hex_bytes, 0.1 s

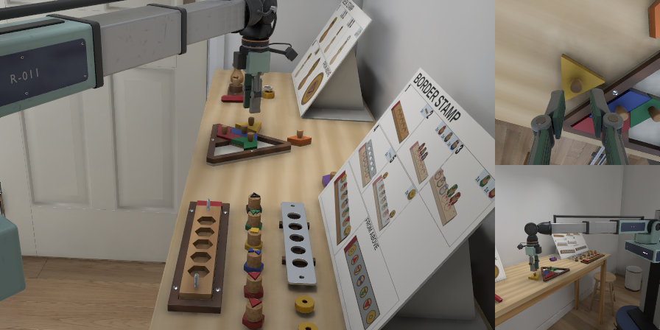R 32 432 1291, 0 100 0, 37 0 -93, 28. Base. Camera 502, 2 42 91, 100 -5 0

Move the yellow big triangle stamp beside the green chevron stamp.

800800800800800800B68800800800
